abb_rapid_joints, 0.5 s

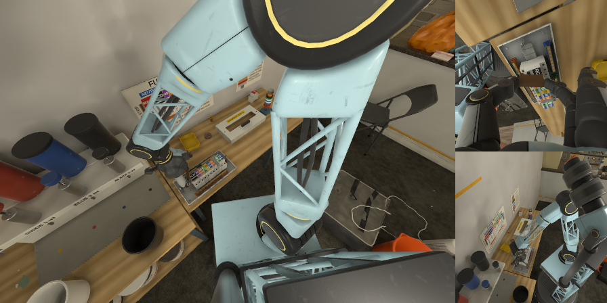R joints -27 13 33 131 -20 49 66, 320 331 136, 5 -20 -98, 99 15 2, 44, tips 0 -34 175, 30 103 173, 0 34 177, -30 96 176. Torso joints 468. Camera 10 194 757, 55 -8 -83, -15 -99 0
MoveAbsJ [-27.3,12.8,33.1,130.5,-20.2,49.4,66.3], vmax, fine, tool0;
g_MoveTo 44.3;
Set_thumb [0.0,-34.0,175.1];
Set_index [30.3,103.0,173.4];
Set_middle [0.0,33.6,177.5];
Set_ring [-30.3,95.6,175.7];
Set_torso [468.1];

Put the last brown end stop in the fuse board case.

MoveAbsJ [-34.0,21.1,33.0,132.8,-34.2,40.5,62.1], vmax, fine, tool0;
g_MoveTo 29.4;
Set_thumb [0.0,4.0,158.6];
Set_index [30.3,108.1,169.6];
Set_middle [0.0,-23.6,146.6];
Set_ring [-30.3,95.2,175.8];
